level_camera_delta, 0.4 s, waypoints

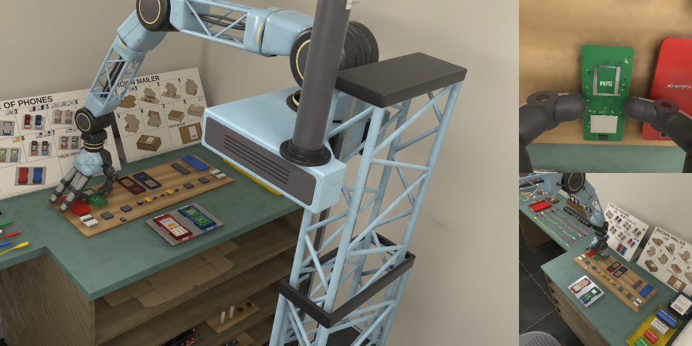R -410 1003 1520, -2 100 -1, -70 -2 -72, 35, tips 0 -31 158, 30 122 159, 0 28 160, -30 122 159. Camera 1022, 7 49 87, 99 -13 0

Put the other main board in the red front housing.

R500490499500500500498t500500500i500498502m500498500r500497502
